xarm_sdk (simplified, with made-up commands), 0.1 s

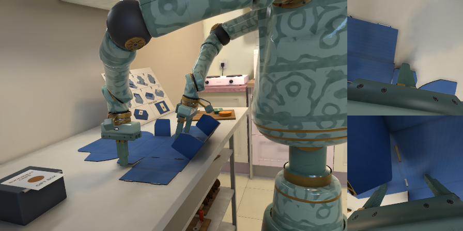R 436 -128 877, 31 1 -95, -4 100 0, 99. L 502 185 878, 1 5 -100, 100 3 1, 0. Base. Camera 34 823 1173, 41 -89 -21, -91 -40 -8
right.set_servo_cartesian([435.9, -128.2, 877.0, 180.0, 18.0, -177.7])
right.set_gripper_position(768)
left.set_servo_cartesian([502.3, 184.7, 878.2, 179.2, -2.7, 91.8])
left.set_gripper_position(0)
base.move(0.0, 0.0, 0.0)

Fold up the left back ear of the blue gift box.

right.set_servo_cartesian([436.0, -128.0, 861.0, 180.0, 17.5, -177.7])
right.set_gripper_position(769)
left.set_servo_cartesian([503.0, 177.2, 880.6, 179.4, -0.6, 91.3])
left.set_gripper_position(1)
